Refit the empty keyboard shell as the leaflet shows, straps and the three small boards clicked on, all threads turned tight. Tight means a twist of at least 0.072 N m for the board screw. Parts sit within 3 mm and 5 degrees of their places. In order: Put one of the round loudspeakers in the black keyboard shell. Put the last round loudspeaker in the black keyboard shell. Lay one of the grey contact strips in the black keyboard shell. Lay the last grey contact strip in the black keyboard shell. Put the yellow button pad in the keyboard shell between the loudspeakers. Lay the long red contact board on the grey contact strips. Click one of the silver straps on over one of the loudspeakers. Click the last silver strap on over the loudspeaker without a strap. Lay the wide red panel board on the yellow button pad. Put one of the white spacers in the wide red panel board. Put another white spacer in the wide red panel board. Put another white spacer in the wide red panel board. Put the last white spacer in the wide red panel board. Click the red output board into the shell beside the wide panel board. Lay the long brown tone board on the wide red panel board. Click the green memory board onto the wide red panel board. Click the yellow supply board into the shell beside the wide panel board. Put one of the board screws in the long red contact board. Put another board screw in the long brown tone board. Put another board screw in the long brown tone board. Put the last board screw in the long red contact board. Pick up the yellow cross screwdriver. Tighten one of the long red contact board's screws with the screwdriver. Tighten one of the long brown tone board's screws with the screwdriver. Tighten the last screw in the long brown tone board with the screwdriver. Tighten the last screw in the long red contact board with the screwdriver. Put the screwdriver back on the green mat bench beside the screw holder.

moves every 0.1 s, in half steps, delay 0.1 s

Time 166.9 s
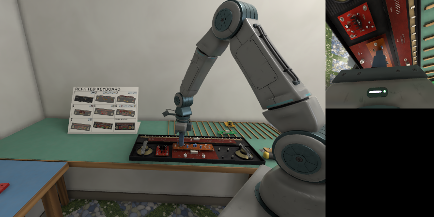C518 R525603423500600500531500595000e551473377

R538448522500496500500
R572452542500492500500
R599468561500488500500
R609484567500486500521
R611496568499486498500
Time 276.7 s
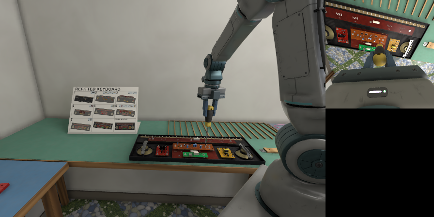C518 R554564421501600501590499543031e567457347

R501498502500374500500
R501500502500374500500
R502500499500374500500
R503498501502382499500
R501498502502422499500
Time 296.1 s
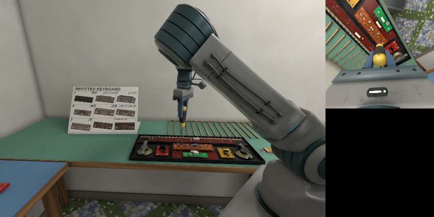C518 R525565424500600501425501434031e507494337

R496500495494578502500
R496492495494526502500
R496490495497458503500
R496492495497408503500
R499496498501380502500e540446502
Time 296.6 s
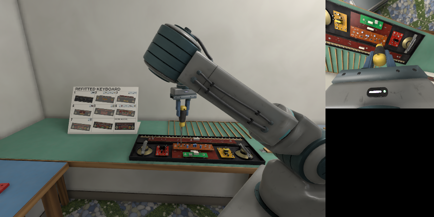C518 R524564423500600500411500454031e508493337

R500498500501376502500
R499498498501374502500
R500498500503374501500e548448506
R500498500503374501500
R501500497502374499500
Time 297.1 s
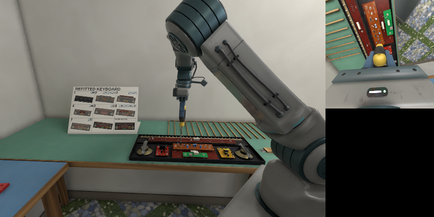C518 R524564423500600499500499400031e519480338

R502500499502374499500
R502498499501374502500e554460512
R502498499501374502500
R502498499502374499500
R502498499502376499500
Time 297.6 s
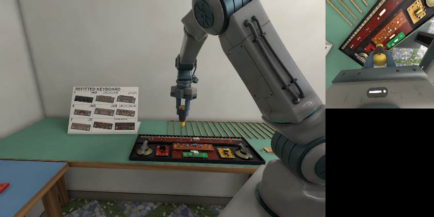C518 R524564423500600500589499454031e534470342

R502500499500376500500e550474518
R503500501500374500500
R504498501503374501500
R503498501503374501500e540482515
R503498501502374499500
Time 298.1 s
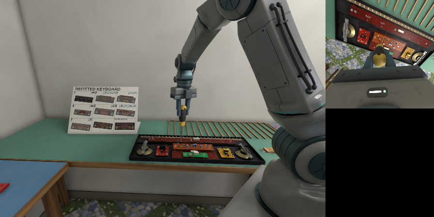C518 R525564423500600501582499557031e546464346

R501500502502374499500
R501498502502374499500
R503498501500374500500
R501498502500382500500
R501500502500424500500
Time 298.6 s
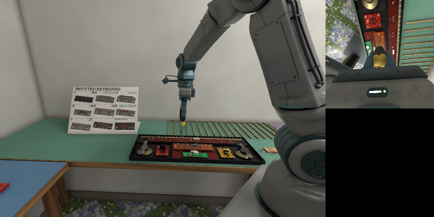C518 R525564423500600501486499599031e553462351

R500500500502468499500
hold
hold
hold
hold
R501508502e488506502
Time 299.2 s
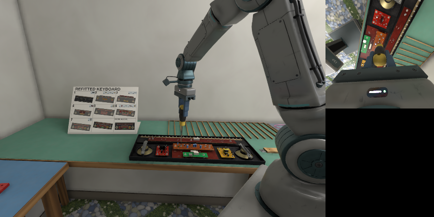C518 R525564423500600501464499593031e554461351

R501516504498508501500
R501516502498548501500
R500506500498594501500
R499506496500620500500e471508486
R497506497499626498500
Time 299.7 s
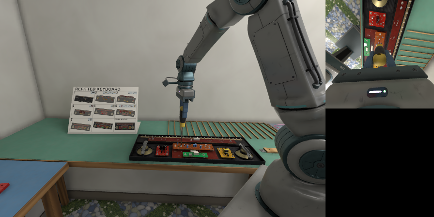C518 R525566424500600500504500600031e550463350

R497506497497628499500
R497506499498628501500e460516485
R497506499498628501500
R497506497497628499500
R497508497497628499500e450524482
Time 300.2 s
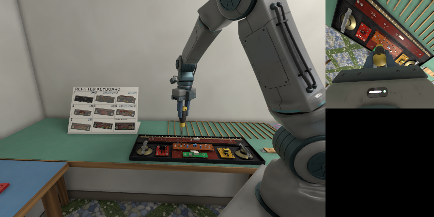C518 R525565423501600500591499542031e540466346

R497508497498626501500e446530481
R495508497498626501500e442534483
R495508497497628499500e443536484
R496508499496628501500e443540486
R497508499496628501500e443544486
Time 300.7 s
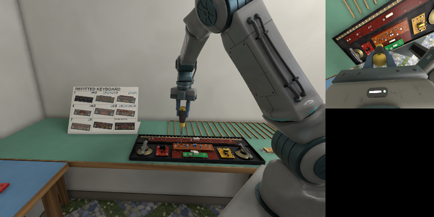C518 R524565424501600500579499439031e527474341

R497508499498628501500e442548489
R497508499497628499500e443548491
R497508499496628499500e445552492
R497510499496626501500e448554495
R497510497496626501500e450556495
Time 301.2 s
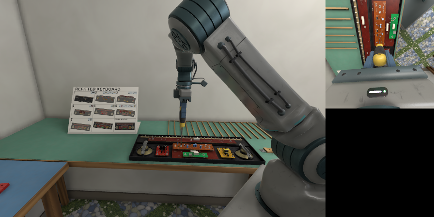C518 R525565424500600500481500402031e513486338

R497510497496628501500e453556498
R497510497496628501500e458558501
R497508497496620501500e465552503
R497498497496578501500e480532502
R497490497497526503500
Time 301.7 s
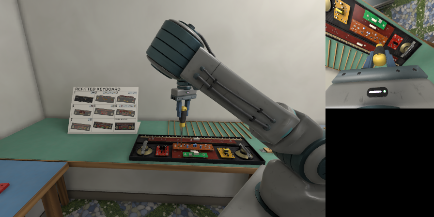C518 R525565424500600502406501467031e504499337

R497488497497460503500
R499492496499408504500
R500498500501380502500e540444500
R499498498503374501500
R499498498502374499500
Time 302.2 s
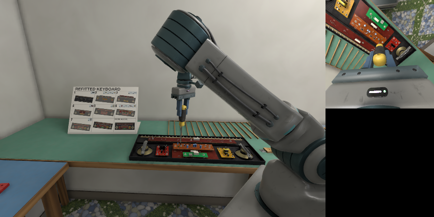C518 R524564424499600500438499421031e512488338

R501498497503374501500e548450506
R502500499501374502500
R502500499501374502500
R502498499502374499500
R501498497503374501500e554458510
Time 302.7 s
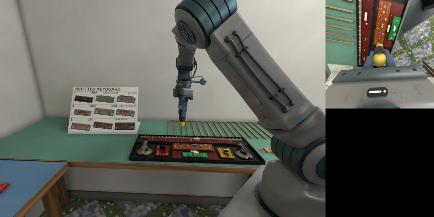C518 R524564423499600499542499409031e525476340

R501498497503374501500
R502500499503376501500
R503498501502376499500
R502498499502374499500e545476517
R503498501500374500500
